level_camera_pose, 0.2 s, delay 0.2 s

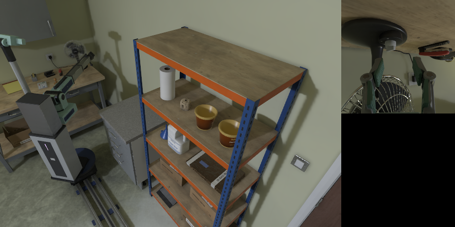R -1186 1272 2705, -73 63 26, -33 0 -94, 53. Base. Camera 1386, 0 62 79, 100 0 0
R204818926427563526467500406053 B500500500

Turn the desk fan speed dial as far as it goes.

R200821930425563521473500404053
